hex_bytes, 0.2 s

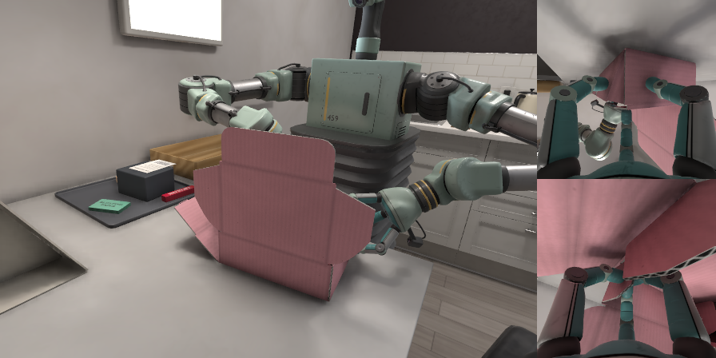R -52 344 581, -17 90 -39, 91 0 -40, 0, tips 0 -10 132, 3 5 132, -7 5 132. L 175 314 573, -84 54 3, 24 42 -87, 58, tips 0 39 145, 32 -18 145, -31 -18 145. Base. Camera 381, 2 34 94, 100 -5 0

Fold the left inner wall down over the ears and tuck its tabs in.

80C800804800800800F0F80080080080080080080080080080E8268427299177F19C9800800800800800800800800800800800800
